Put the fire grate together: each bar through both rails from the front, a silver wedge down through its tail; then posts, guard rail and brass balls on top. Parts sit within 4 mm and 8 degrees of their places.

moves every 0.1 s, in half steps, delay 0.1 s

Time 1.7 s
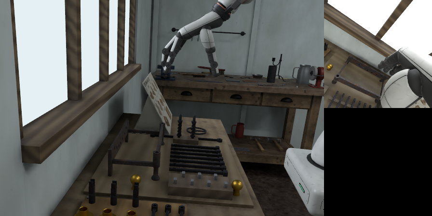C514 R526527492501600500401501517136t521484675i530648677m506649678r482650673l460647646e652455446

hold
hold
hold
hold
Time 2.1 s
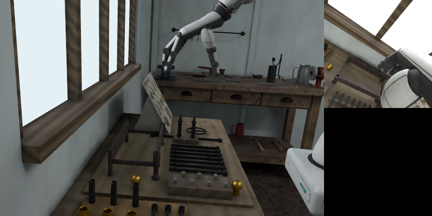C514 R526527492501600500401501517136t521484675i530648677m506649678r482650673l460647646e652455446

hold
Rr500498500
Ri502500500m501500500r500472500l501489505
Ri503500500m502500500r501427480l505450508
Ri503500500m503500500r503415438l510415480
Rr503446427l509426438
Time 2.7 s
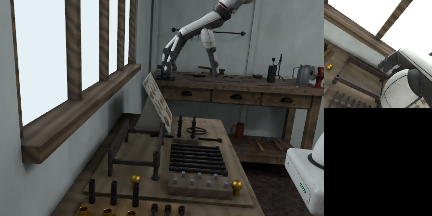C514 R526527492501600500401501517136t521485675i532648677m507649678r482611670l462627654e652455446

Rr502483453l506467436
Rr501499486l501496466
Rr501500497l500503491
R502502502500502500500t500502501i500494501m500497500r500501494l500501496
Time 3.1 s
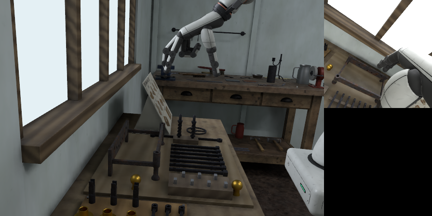C514 R526527492501600500401501517136t521484675i533648677m509649678r486556600l470555589e652455446

R505514508500508500500t500508501i500489501m500492500l500501496
R510528515498516502500t500513501i500486500m500488500
R514540521498524502500t500513501i500489500m500488500
R517546524498528502500i500489500m500488500
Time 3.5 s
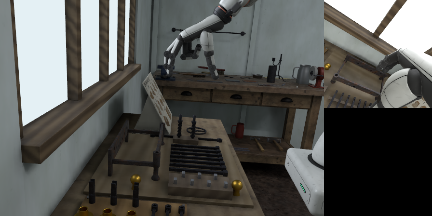C514 R527530493500600499403500523126t521491676i533636678m509641678r486557594l470556585e653456445

R515548525498528502500i500487500m500488500
R515550527500528502500i500488500m500488500
R515550527500528502500t500502498i500488500m500488500
R517550524500528502500t500508499i500488500m500488500
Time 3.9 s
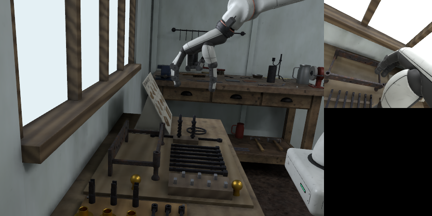C514 R530541499498600498410499543101t522500677i533620678m509625678r486557594l470556585e654456445

R517550524500528502500t500511500i500488500m500488500
R515550527500528504500t500512500i500488500m500488500
R515550527500530502500t500512500i500488500m500488500
R517550526500530502500t500512500i500488500m500488500
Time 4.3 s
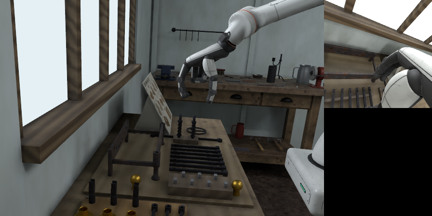C514 R533552504495600497421498562074t522512677i533605678m509609678r486557594l470556585e653456445

R515548525500528502500t500512500i500488500m500488500
R517550524500528502500t500511500i500488500m500488500
R517550526500528502500t500511500i500494500m500488500
R517550526500530502500t500512500i500495500m500495500
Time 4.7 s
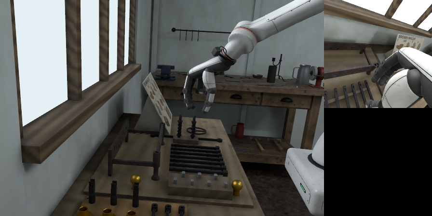C514 R537563509493600497437498577043t522527677i533589678m509593678r486557594l470556585e649455447

R517550526500530502500t500512500m500495500
R515550525500530502500t500512500
R515550525500528500500t500501500m500499500
R517550524500528500500t500508498i500496498m500495498r500501498l500500499
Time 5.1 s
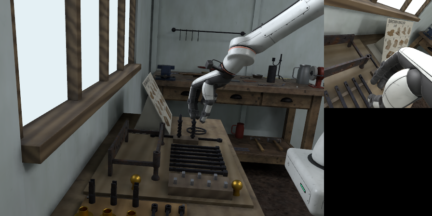C514 R540574515490600497455498589022t522542677i533584678m509585678r486557594l470556585e642454451

R517548524500530502500t500503500i501500500m500499500r500501500l500499500
R517548526498530502500t500504500i500501500
R515550527498528502500t500500501r500500501l500500501
R515550527500530502500t500508498i499496499m500497498r500500498l501501498
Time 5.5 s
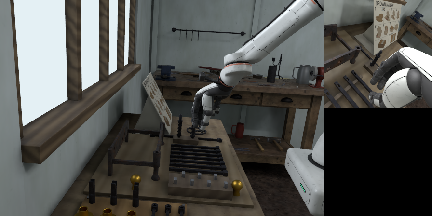C514 R543585520489599498476499597016t522546676i534583678m509583678r486557593l470555584e633455455

R515550525500530502500t499502500i500501500m500501500r500499500l501500500
R514548523500528502500r500500501
R514542521500524500500l500500501
R512530517500520500500
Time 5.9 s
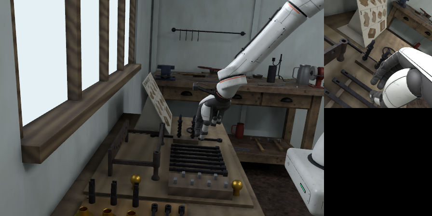C514 R546596526486599499497500600013t521549676i533584678m509584678r486557593l470555584e621457461

R507516507
hold
R502498500502500500500
hold
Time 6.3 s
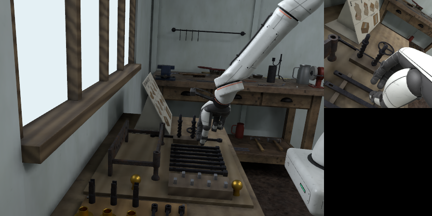C514 R547601528486599500506500600015t521548677i533585678m509584678r486557594l470555585e617458464

hold
hold
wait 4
R502514500
R500528502500502500500
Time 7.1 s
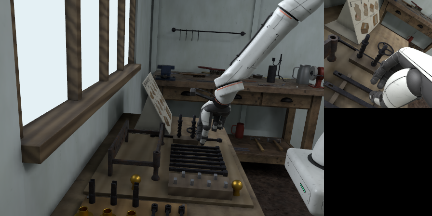C514 R547601528486599501506500600015t521548677i533585678m509584678r486557594l470555585e617458464

R500534502
R500528500
R502516500
R502504500
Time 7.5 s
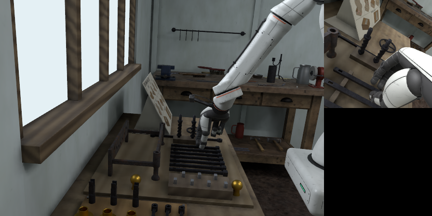C514 R547607529486599501507500600015t521548677i533585678m509584678r486557594l470555585e611460467

hold
Rt500503500i500498500m500497500
Rt500505500i500496500m500495500
Rt500505500i500496500m500495500
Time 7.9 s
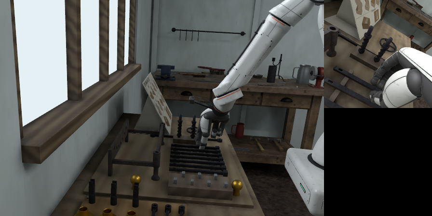C514 R547608529486599501507500600012t521550677i533584678m509583678r486557594l470555585e611460467

Rt500499500i500495500m500495500
Ri500495500m500500499
Rt500502499i500500499m500499499
Rt501512497i499499499m500497498r500500498l500500499
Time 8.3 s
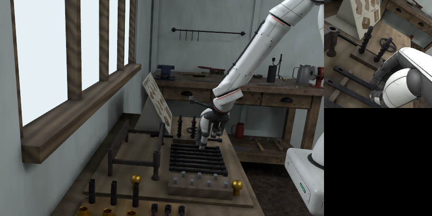C514 R547608529486599501507500600009t521549677i534578678m509580678r486557594l470555585e611460467

Rt502519495i499496498m500492497r500500496l501500496
Rt502521493i498491497m499490496r500500496l501501496
Rr500500496l501501496
Rm499489495r500500496l501501496
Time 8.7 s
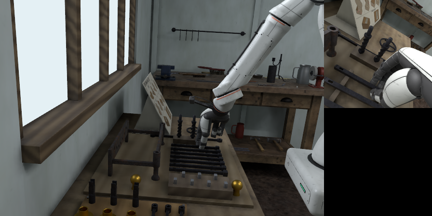C514 R547608529486599501507500600005t521554676i533580678m509579678r486557590l470556581e611460467

Rr500500496
Rr500501496l500501497
R502496500r500501496l500501497
R502478498
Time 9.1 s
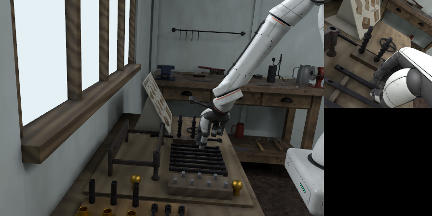C514 R547608529486599501507500600005t521554676i533580678m509579678r486558585l470557576e611460467

R499456494r499501496l500501497
R498440480
R496436462500498500500
R493448436r500502499l500501499
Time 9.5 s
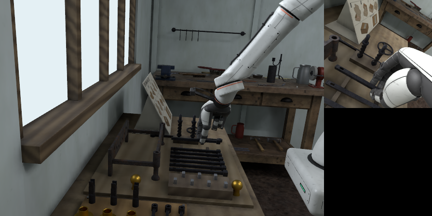C514 R547598526486599502507499600005t521554676i533580678m509579678r486558581l469559573e617458463

R489464415500498500500
R485484399
R483496391t501518494r499502499
R483508391498498498500
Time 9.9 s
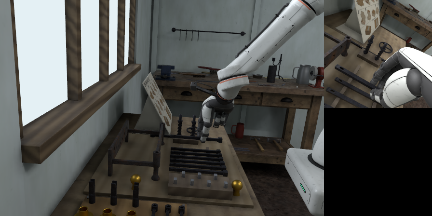C514 R544592507486599503507498600005t521554676i533580678m509579678r486560580l469560572e626455456

R480514400
R479516414498498500500
R479514436
R478510464
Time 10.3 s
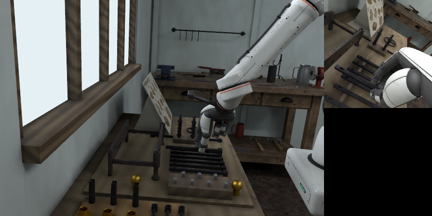C514 R540594487486599504506497600005t521553676i533580678m509579678r485561579l469560572e622456452

R476504486496498498500
hold
R496498500
hold
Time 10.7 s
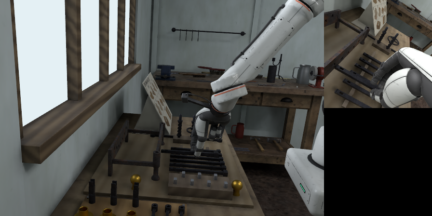C514 R536595484487599503505498600005t521553676i533580678m509579678r485561579l469560572e618457451

hold
R500502502500498504500
R498504502503496506500
R496500502
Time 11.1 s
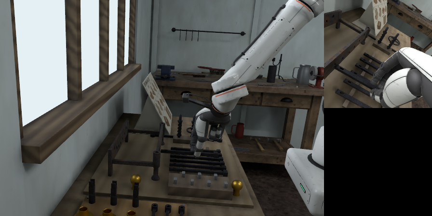C514 R536596484485599503504498600005t521553676i533580678m509579678r485561579l469560572e618457451

R496498502
R494498503
R494498501
hold
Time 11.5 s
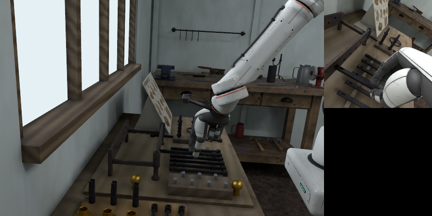C514 R534596484484599503503497600005t521553676i533580678m509579678r485561579l469560572e617457451

hold
hold
R482498502
R462498504
R446498506
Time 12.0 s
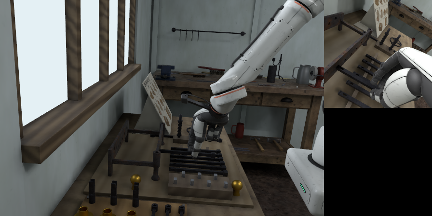C514 R533596484484599503503497600005t521553676i533580678m509579678r485561579l469560572e615457451

R436498505
R430498505
R434498505500500502500
R446496506
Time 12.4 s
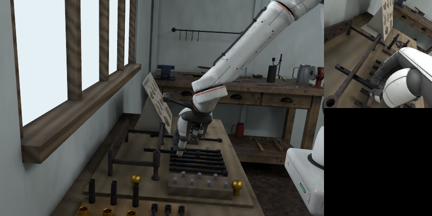C514 R519596485485599503504497600005t521553676i533580678m509579678r485561579l469560572e605461451

R460498504t500514496i499493498m500492496
R480498502t500505499i500498500m500497499
Rt500499500i500501500m500501500
Ri500502500
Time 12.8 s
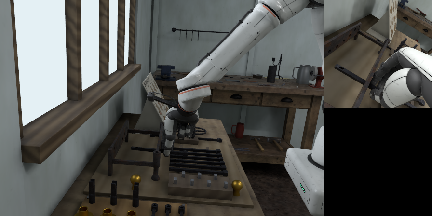C514 R510596486485599503504497600006t521552677i533580678m509579678r485561579l469560572e599464451

Rt500499499i500502499m500502499
Rt500498500i500503500m500502500
Rt500498500m500503500
Ri500501500r500499501l500499501
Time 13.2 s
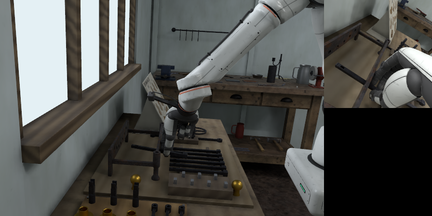C514 R510596486484599503504497600010t521550676i533582678m509581678r485561579l469560572e599464451

Rm500502500r501497504l501497504
Rr501496506l502496506
Ri500501500r500498508l501499506
Rl501499504
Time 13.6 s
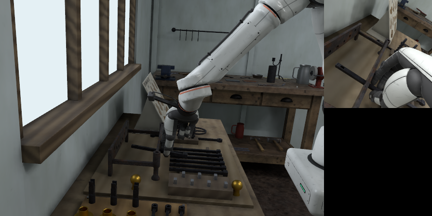C514 R510596486484599503504497600013t521549677i533583678m509584678r486558584l469556576e599464451

Rr500500503
Rr500500503l500500502
Rr500500503l500500502
Rr500500503l500500502
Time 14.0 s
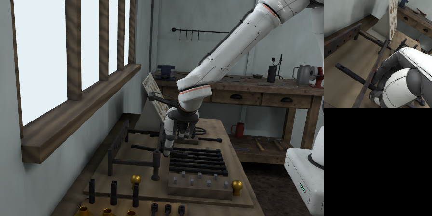C514 R510596486484599503504497600014t521549677i533584678m509584678r486557590l469556581e599464451

R502498502r500500503l501500502
Rl501500502
hold
hold
R502478500
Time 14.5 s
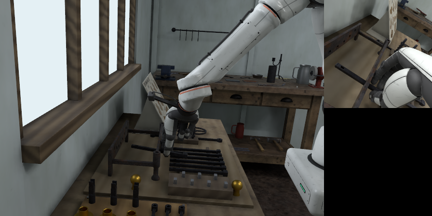C514 R510596486484599503504497600014t521549677i533584678m509584678r486557594l470556584e599464451

R502452500
R502426500
R500408502500502500500
R494394503498502502500
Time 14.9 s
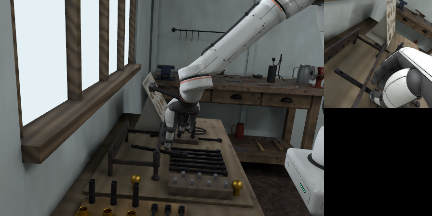C514 R510587486484599503504497600014t521549677i533584678m509584678r486557594l470556584e605461451

R492400503
R484414504
R478436502500502500500
R472466503
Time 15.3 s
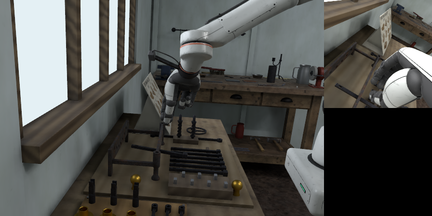C514 R508566486483598503505498600014t521549677i533584678m509584678r486557594l470556584e615458452

R468494505500502502500
R464532506
R462558506498500502500
R466584506498500502500
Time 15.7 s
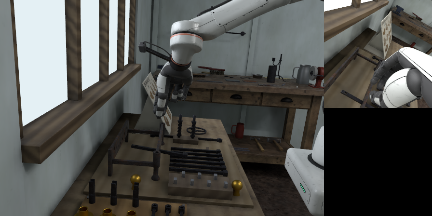C514 R501564487482598503506498600014t521549677i533584678m509584678r486557594l470556584e609459452

R474596505498502504500
R484596504
R494586503
R500566502500500504500
